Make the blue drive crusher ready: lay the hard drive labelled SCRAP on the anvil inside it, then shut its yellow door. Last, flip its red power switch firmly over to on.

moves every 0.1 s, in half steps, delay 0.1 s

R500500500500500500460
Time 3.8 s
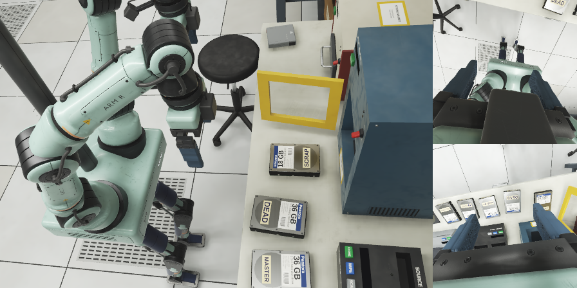C554 R466640352500600500514500599094e403619339 L459641412500600500486500401094e407617454

R519516511505506496460
R548540529511516488460
R573566546518526480460
R585580557521530475467
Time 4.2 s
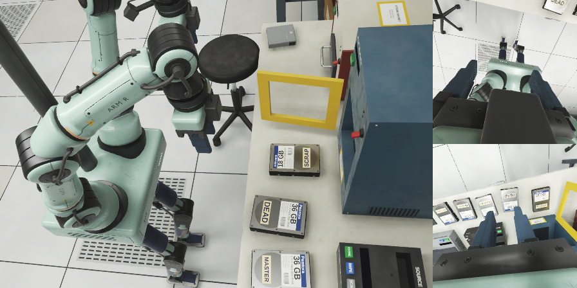C554 R471644354504600503519496598018e403619339 L458640412500600500486500401094e407617454

R583588561524532474500
R578594565526532475500
R573598567526532475500
R569600569528530475500
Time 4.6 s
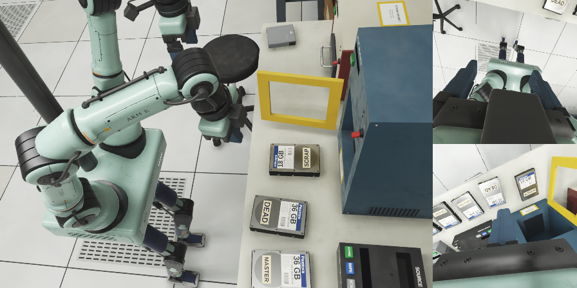C554 R485661366520597515536478591000e403619338 L458641412500600500486500401094e407617454

R564602569528530475500
R560604569528528475500
R556604567528528475500
R553606565530528476500
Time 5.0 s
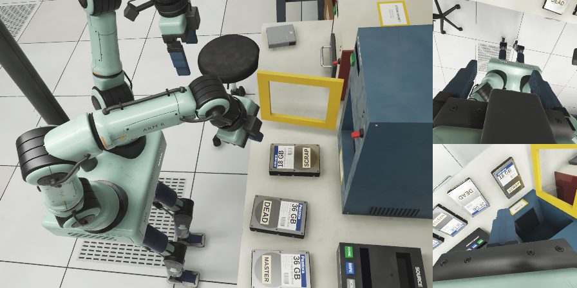C554 R495675376535591524545461581000e403619338 L458641412500600500486500401094e407617454

R550606561531528474500
R547606559533528475500
R545604558531528474500
R543602554532526477500
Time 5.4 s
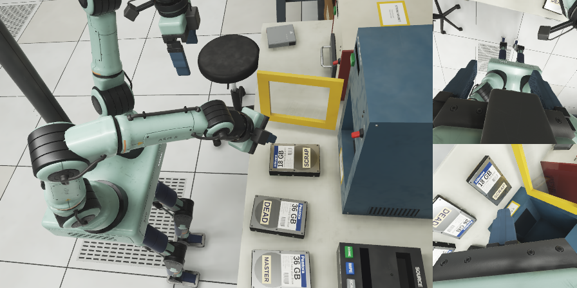C554 R504695387553578533550440563000e409621341 L458641412500600500486500401094e407617454

R541602553532526477500
R539602548533524475500
R539600545533524475500
R536600541533524475500
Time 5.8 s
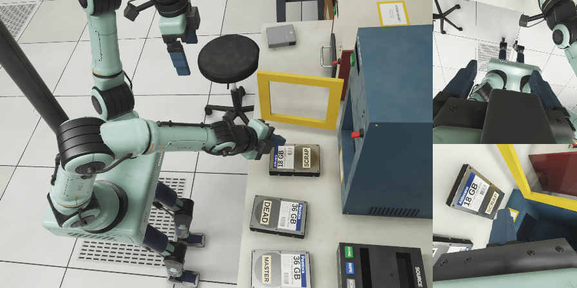C554 R511712396567564537548424543000e420627346 L458641412500600500486500401094e407617454

R537598540534524476500
R536596539534522476500
R527578529528518479500
hold
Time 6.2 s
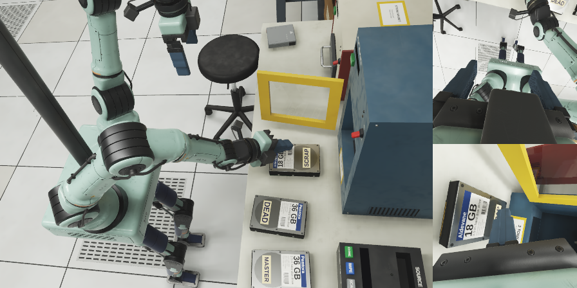C554 R517727402579547538542412522000e435640350 L459641412500600500486500401094e407617454

R506518506
hold
hold
hold
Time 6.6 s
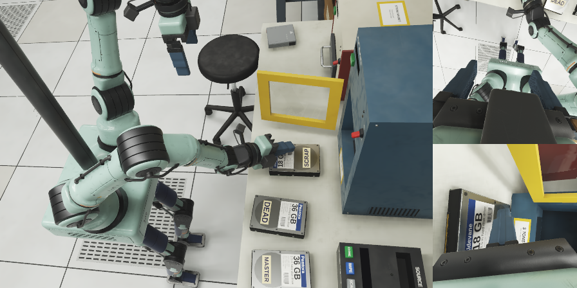C554 R517729403582544538540410519000e437643351 L458641412500600500486500401094e407617454

R507510499500504500500
R512518500500508500500
R514528499500508500500
R513530501500506500500
R508534498
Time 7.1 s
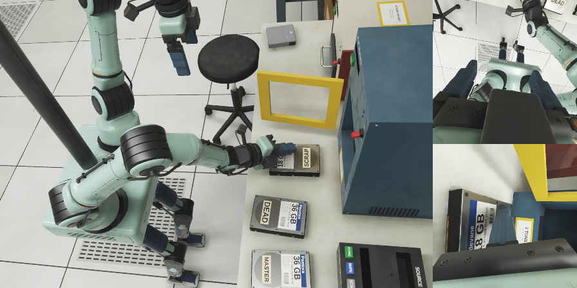C554 R519732403583544535540410517000e438645353 L458641412500600500486500401094e407617454

R501534503
R484526521500496500500
R466526540501490503500
R446526562500484504500e501502523
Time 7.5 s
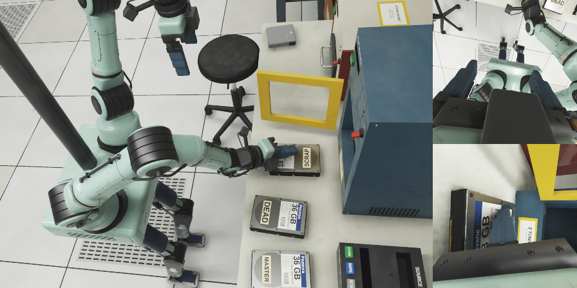C554 R520735403584542534538409517000e441648354 L458640412500600500486500401094e407617454

R435524569499480506500e497500526
R431524569499480506500
R429524568499480506500
R427524567501480505500
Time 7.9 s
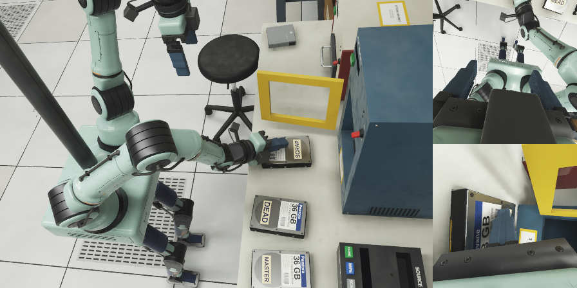C554 R512735412581542541537409520000e440646357 L458641412500600500486500401094e407617454

R427524564499478506500
R425524563499478506500
R423524562499478506500
R427524555499482506500
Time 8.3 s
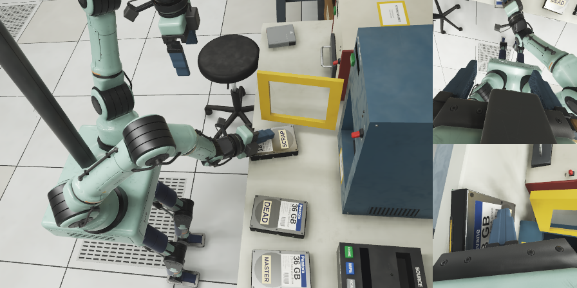C554 R502735421576542549534409524000e439645360 L458641412500600500486500401094e407617454

R435524550499484506500
R452524535
R470524520
hold
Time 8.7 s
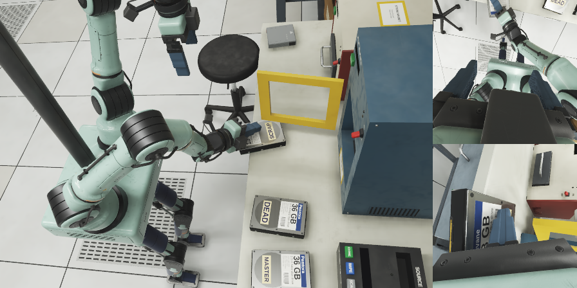C554 R493735429572542556532409527000e438645363 L458641412500600500486500401094e407617454

hold
hold
R495502501
R494480499500498504500e483476493
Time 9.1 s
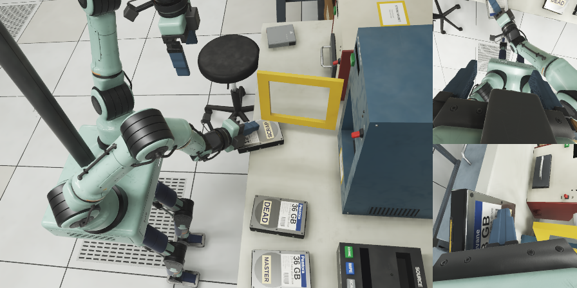C554 R492735430572542556532409527000e438645363 L458641412500600500486500401094e407617454

R469470494504500498500
R442466485509504489500
R417480480512508484500
R408492480515508481500
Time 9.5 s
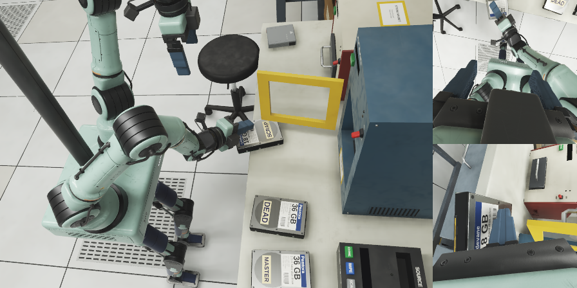C554 R485730428574538556530407524000e435641363 L458640412500600500486500401094e407617454

R409504482515508478500
R419514484516510477500
R443526491518512473500
R469538498521512471540e547614580
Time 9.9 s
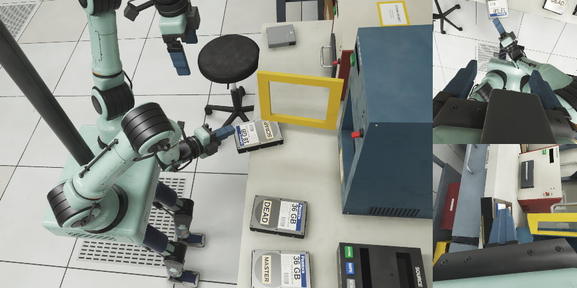C554 R471732425580523555518403514000e439649370 L458640412500600500486500401094e407617454

R487546499523514467540
R493546496522512469539
R494532494516510477500
hold
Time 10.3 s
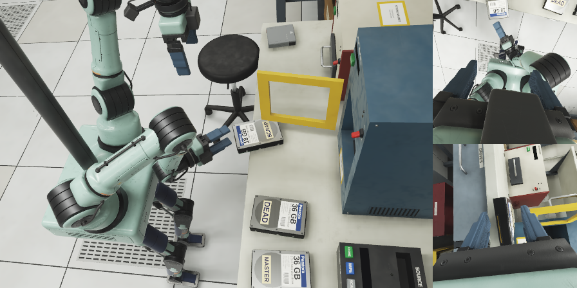C554 R469739425586503551503400502055e446669381 L459640413500600500486500401094e407617454

hold
hold
hold
R520500502500508500500
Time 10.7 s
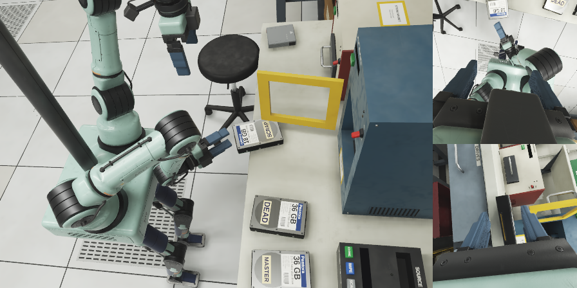C554 R469739424587500550500400500055e446671382 L459640412500600500486500401094e407617454

R539500504500514500500
R557500505500520500500
R562500505500522500500
R562502505500522500500
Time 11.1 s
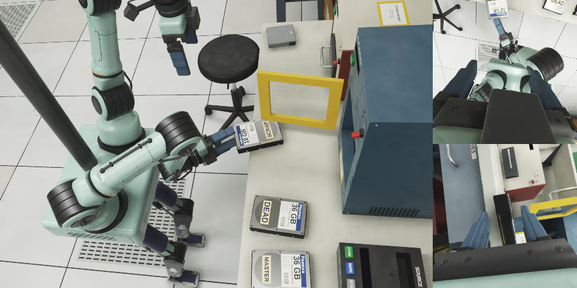C554 R475739425590500543500400500055e446671381 L459640412500600500486500401094e407617454

R558502503500522500500
R542500503
R522500501
hold
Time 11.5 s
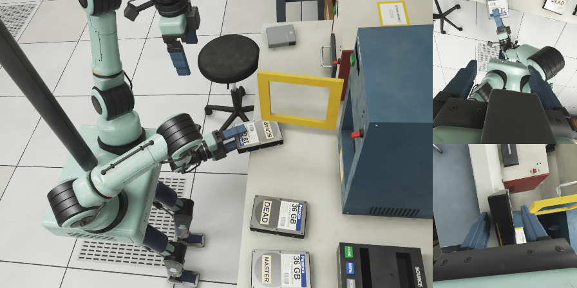C554 R484740426595500533500400500055e447672380 L459640412500600500486500401094e407617454

hold
hold
R500500500500500500460
R500500500500500500460
R500500500500502500460
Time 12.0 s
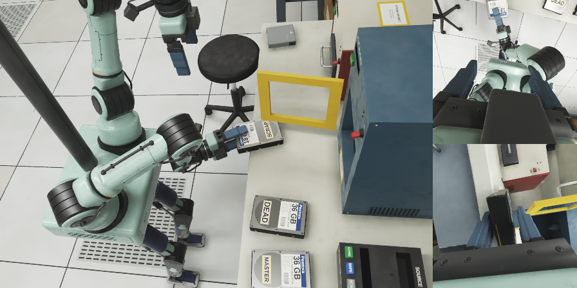C554 R485740426595500533500400500030e447672380 L459640412500600500486500401094e407617454

R500500500500502500490
R500486500500500500490
R500460500500500500490
R502446476500506500500
